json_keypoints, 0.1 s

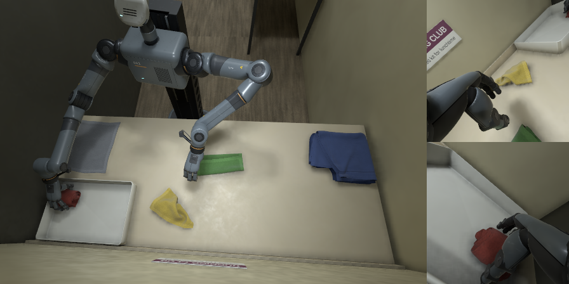R 771 -339 39, 4 2 -100, 98 20 4, 96, tips 17 -11 122, 29 105 124, 6 105 124, -18 104 121. L 513 277 151, 8 -1 -100, -100 6 -8, 49, tips 17 -14 123, 27 -80 124, 6 -80 125, -16 -80 121. Base. Camera 762 482 1196, -37 -12 -92, -23 97 -4
{"right": {"points": [766.5, -341.2, 159.1, 714.2, -350.4, 36.9, 827.7, -327.2, 41.6], "thumb": [16.6, -11.3, 122.3], "index": [28.9, 104.7, 123.9], "middle": [5.6, 105.5, 124.3], "ring": [-17.8, 104.5, 120.8]}, "left": {"points": [504.1, 277.7, 271.1, 478.6, 278.7, 148.9, 547.6, 274.5, 154.1], "thumb": [16.8, -13.9, 123.4], "index": [26.6, -79.8, 124.3], "middle": [5.6, -79.7, 124.6], "ring": [-15.5, -79.8, 121.1]}, "base": [0.0, 0.0, 0.000]}

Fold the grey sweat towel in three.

{"right": {"points": [766.6, -341.9, 185.5, 714.2, -351.0, 63.3, 827.7, -327.9, 67.9], "thumb": [16.6, -10.3, 122.3], "index": [28.9, 103.7, 123.9], "middle": [5.6, 104.5, 124.3], "ring": [-17.5, 104.7, 120.8]}, "left": {"points": [503.6, 277.7, 271.3, 478.1, 278.7, 149.0, 547.4, 274.4, 154.3], "thumb": [17.0, -13.4, 123.4], "index": [26.4, -80.0, 124.3], "middle": [5.6, -79.2, 124.6], "ring": [-15.3, -79.2, 121.2]}, "base": [0.2, 0.0, 0.000]}
